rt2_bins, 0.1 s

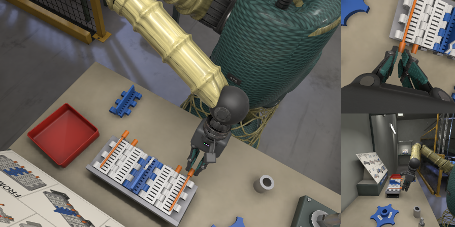R 581 93 73, 32 5 -95, 16 -99 0, 12. Camera 837 137 762, -42 -25 -87, -64 77 8

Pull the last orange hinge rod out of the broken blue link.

0 128 128 128 128 128 128 254
